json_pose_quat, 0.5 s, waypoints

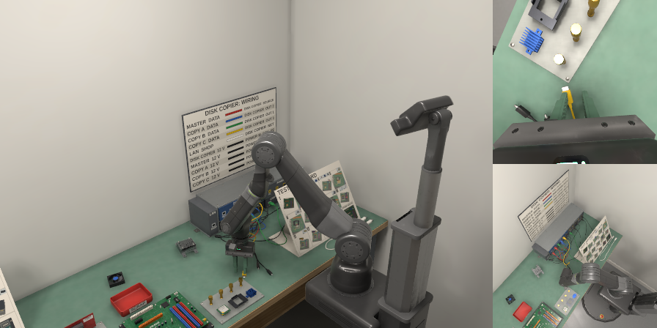R 440 207 22, -11 13 -99, 80 60 -1, 27. Base. Camera -664 1061 1189, 69 -57 -44, -65 -76 -4
{"arm": {"position": [0.440, 0.207, 0.022], "rotation": [0.078, -0.447, -0.891, -0.034], "gripper": 0.027}, "base": [0.000, 0.000, 0.000]}

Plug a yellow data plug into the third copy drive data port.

{"arm": {"position": [0.441, 0.208, 0.021], "rotation": [0.078, -0.447, -0.890, -0.039]}}
